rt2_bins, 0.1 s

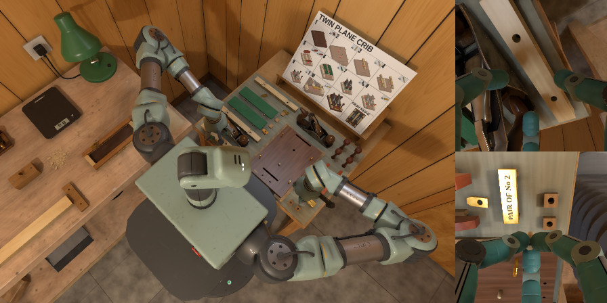R 335 -169 83, 0 0 -100, -86 51 0, 3, tips 0 -11 145, 7 4 145, -8 5 145. L 311 252 64, 12 0 -99, -99 0 -12, 50, tips 0 33 147, 28 -17 147, -28 -17 147. Base. Camera -53 -159 1153, 28 27 -92, 70 -72 0

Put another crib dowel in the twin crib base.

0 143 142 129 128 128 128 255 128 128 128 128 128 128 128 128 128 128 128 128 128 128 128 165 128 128 128 128 128 128 128 128 128 128 128 128
